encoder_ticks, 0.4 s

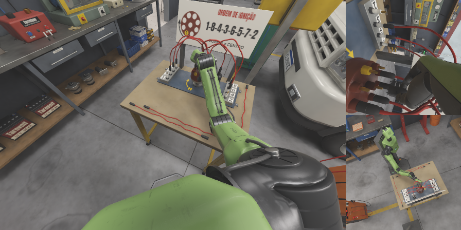R joints 36 22 88 -58 -51, 705 -403 199, 44 -76 -48, 88 47 6, 2, tips 16 35 124, 16 59 125, 7 45 63, -10 43 56. Torso joints 676. Base. Head -18 56. Camera 118 -23 599, 53 -17 -83, -31 -95 0
2463,2296,3046,1391,1473,2,16,35,124,16,59,125,7,45,63,-10,43,56,676,0,0,2048,1842,2685

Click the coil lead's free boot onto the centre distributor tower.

2465,2296,3031,1395,1477,0,19,57,115,19,39,116,7,45,63,-10,44,56,676,0,0,2048,1843,2685
